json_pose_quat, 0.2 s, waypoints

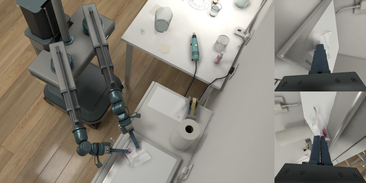R 655 -441 848, 74 49 -45, -51 -2 -86, 2. L 698 -381 838, 76 -43 -49, 43 -25 87, 0. Camera 810 -786 2423, -16 40 -90, 87 49 6
{"right": {"position": [0.655, -0.441, 0.848], "rotation": [0.490, -0.690, 0.500, -0.183], "gripper": 0.002}, "left": {"position": [0.698, -0.381, 0.838], "rotation": [0.433, 0.749, 0.432, 0.256], "gripper": 0.000}}

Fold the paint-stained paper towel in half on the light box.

{"right": {"position": [0.649, -0.447, 0.847], "rotation": [0.502, -0.710, 0.470, -0.151], "gripper": 0.000}, "left": {"position": [0.698, -0.381, 0.836], "rotation": [0.431, 0.750, 0.433, 0.255]}}
